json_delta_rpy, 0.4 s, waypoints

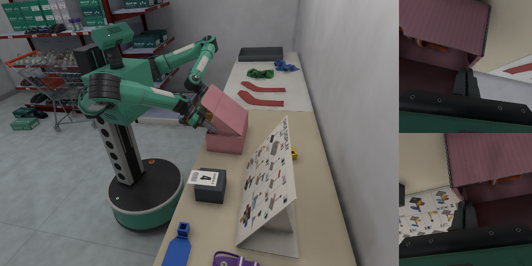R 632 -65 913, 76 14 -63, -16 99 3, 2. L 587 160 917, 75 14 -64, -23 97 -6, 2. Base. Camera 1031 -920 1524, -41 73 -55, 90 43 -9

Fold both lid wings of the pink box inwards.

{"right": {"position": {"x": -1.5, "y": -1.6, "z": -6.3}, "rotation": {"roll": 0.7, "pitch": -2.1, "yaw": 0.5}, "grip": 0.17}, "left": {"position": {"x": -1.0, "y": 2.3, "z": -6.5}, "rotation": {"roll": 1.1, "pitch": -2.6, "yaw": 0.5}, "grip": 0.17}}
